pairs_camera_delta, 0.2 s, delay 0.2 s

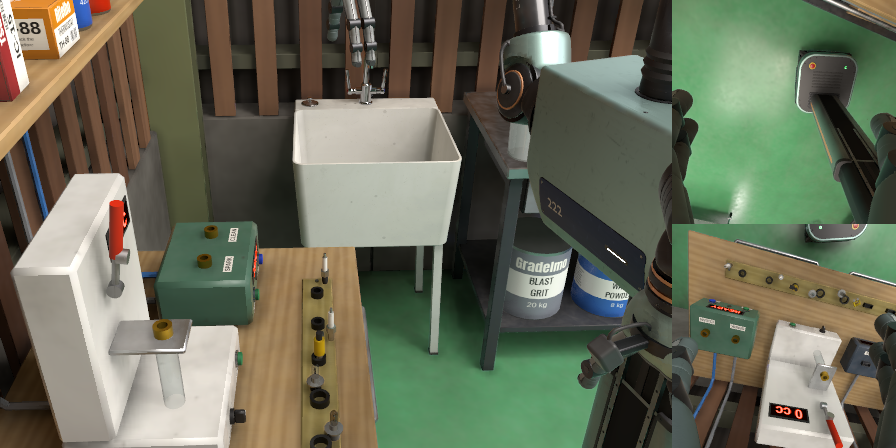R 18 -292 1102, 0 86 51, 33 48 -81, 126, tips 0 -75 146, 12 74 147, -12 74 147. L 278 188 621, 0 86 51, -33 -48 81, 126, tips 0 75 145, 12 -74 147, -12 -74 147. Camera 1824, 0 -86 -51

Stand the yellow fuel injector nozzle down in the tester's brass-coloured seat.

R: position x=-2 y=+14 z=+6 rotation rx=-0.4 ry=-1.5 rz=-0.5 grip=-16 thumb thumb_x=+0 thumb_y=+12 thumb_z=+0 index index_x=+0 index_y=-12 index_z=+0 middle middle_x=+0 middle_y=-12 middle_z=+0 | L: position x=-1 y=+0 z=+0
